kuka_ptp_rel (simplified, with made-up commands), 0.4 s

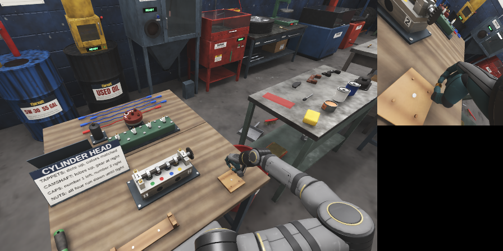R joints 120 77 70 108 -69 32 -22, 337 -338 39, 0 0 -100, 100 -4 0, 3, tips 15 27 91, 16 48 92, 6 37 55. Torso joints 592. Base. Camera 9 111 753, 64 -41 -65, -54 -84 0

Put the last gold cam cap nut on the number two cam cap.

PTP_REL {A1 -9.55, A2 -23.49, A3 -6.77, A4 10.81, A5 -20.14, A6 -12.90, A7 53.76}
GRIP(0.0)
